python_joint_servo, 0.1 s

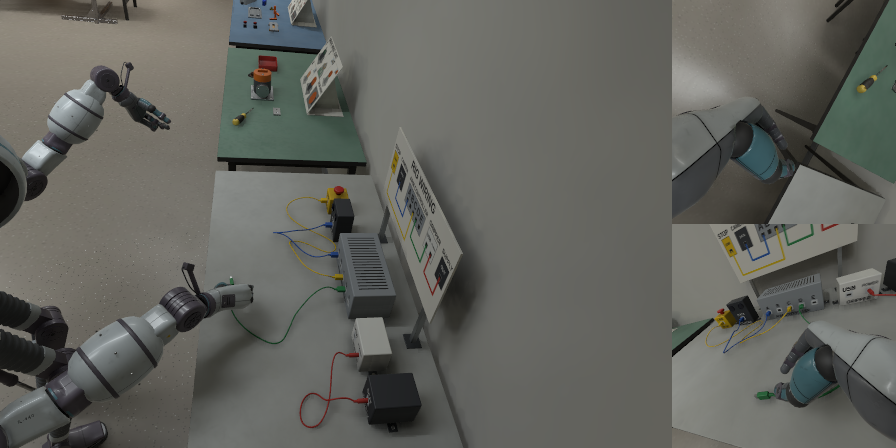R joints -4 39 13 123 45 -42 61, 558 -357 860, 37 66 -65, 85 -53 -5, 8, tips 21 38 153, 23 79 155, 8 55 93. L joints 31 23 23 115 41 -100 119, 668 432 967, 67 -64 -37, 0 -50 86, 10, tips 22 -36 153, 23 -80 155, 9 -54 93. Torso joints 493. Base. Camera 168 -1133 1885, 52 55 -65, 79 -60 14
right.servo_j([-0.062, 0.684, 0.227, 2.155, 0.777, -0.737, 1.066])
right.gripper.move(0.008)
right.move_thumb(0.021, 0.038, 0.153)
right.move_index(0.023, 0.079, 0.155)
right.move_middle(0.008, 0.055, 0.093)
left.servo_j([0.541, 0.402, 0.404, 2.003, 0.723, -1.747, 2.075])
left.gripper.move(0.010)
left.move_thumb(0.022, -0.036, 0.153)
left.move_index(0.023, -0.080, 0.155)
left.move_middle(0.009, -0.054, 0.093)
torso.move(0.493)
base.move(0.000, 0.000, 0.000)

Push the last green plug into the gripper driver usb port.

right.servo_j([-0.077, 0.701, 0.206, 2.144, 0.779, -0.692, 1.008])
right.move_index(0.023, 0.079, 0.154)
left.gripper.move(0.011)
left.move_thumb(0.021, -0.036, 0.153)
left.move_middle(0.009, -0.054, 0.092)
